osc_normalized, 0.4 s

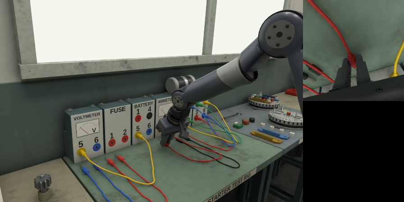R 605 137 27, 43 4 -90, -10 100 0, 13. Base. Camera -78 557 423, 85 -44 -28, -45 -89 3

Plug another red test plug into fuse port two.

[-0.031, 0.333, 0.230, 0.007, 0.014, 0.064, 1.00, 0.000, 0.000, 0.000]
